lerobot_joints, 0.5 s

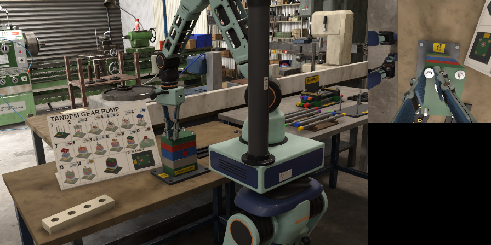R joints -41 19 -30 124 14 40 72, 404 99 187, 0 0 -100, 94 34 0, 19. Torso joints 425. Base. Camera -723 800 608, 80 -54 -27, -57 -82 -5
{"j1.pos": -41.4, "j2.pos": 19.0, "j3.pos": -30.0, "j4.pos": 123.7, "j5.pos": 14.4, "j6.pos": 40.5, "j7.pos": 71.6, "grip.pos": 14, "t1.pos": 425.3, "forward.pos": 0.0, "left.pos": 0.0, "turn_left.pos": 0.0}

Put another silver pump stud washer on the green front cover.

{"j1.pos": -41.4, "j2.pos": 19.0, "j3.pos": -30.0, "j4.pos": 123.7, "j5.pos": 14.4, "j6.pos": 40.4, "j7.pos": 71.7, "grip.pos": 25, "t1.pos": 425.3, "forward.pos": 0.1, "left.pos": 0.1, "turn_left.pos": 0.0}
